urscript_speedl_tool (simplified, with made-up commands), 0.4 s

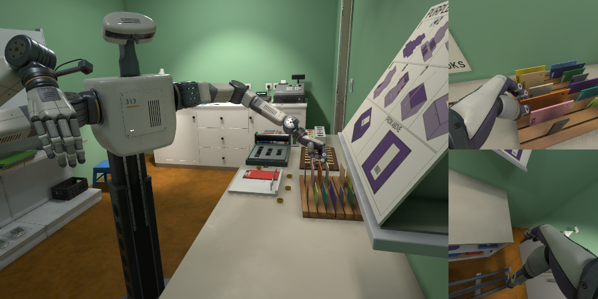R -331 176 596, 0 100 0, 64 0 -77, 96, tips 15 -12 123, 21 106 124, 4 106 125, -13 107 122, -28 104 102. L 393 463 1240, -2 81 -58, -99 7 14, 5, tips 15 -38 125, 24 -57 126, 6 -57 125, -10 -40 66, -21 -39 60. Base. Camera 559, -1 29 96, 100 5 0

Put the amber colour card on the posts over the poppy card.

right: speedl(in_tool([0.000, 0.000, 0.000, 0.00, 0.00, 0.00]), a=5)
right: rq_move(0)
right: set_thumb([0.000, 0.000, 0.000])
right: set_index([0.000, 0.000, 0.000])
right: set_middle([0.000, 0.000, 0.000])
right: set_ring([0.000, 0.000, 0.000])
right: set_little([0.000, 0.000, 0.000])
left: speedl(in_tool([-0.001, 0.000, 0.003, 0.00, 0.00, 0.00]), a=5)
left: rq_move(255)
left: set_thumb([0.001, -0.013, -0.002])
left: set_index([0.000, 0.013, 0.000])
left: set_middle([0.000, 0.012, 0.002])
left: set_ring([0.000, 0.000, 0.000])
left: set_little([0.000, 0.000, 0.000])
set_base([0.000, 0.000, 0.000])
